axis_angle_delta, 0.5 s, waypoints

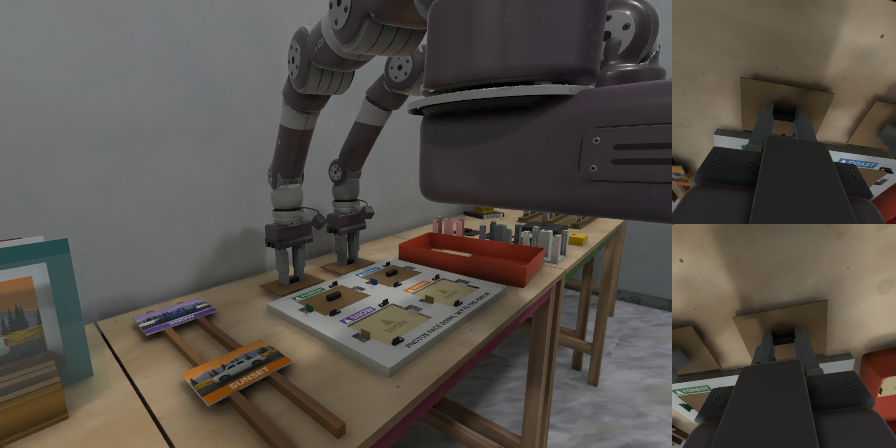R 560 -147 26, -1 0 -100, 0 -100 0, 31. L 561 32 27, -1 0 -100, -1 -100 0, 31. Base. Camera -60 475 300, 71 -67 -20, -69 -72 -3

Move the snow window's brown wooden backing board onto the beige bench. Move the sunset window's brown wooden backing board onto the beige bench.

right position: 0.1 0.1 -1.0; rotation: 0.10 -1.00 0.01 0.4; gripper: 2.3
left position: 0.1 -0.1 -1.1; rotation: -0.07 -1.00 -0.02 0.4; gripper: 2.3
base: 0.0 0.0 0.0
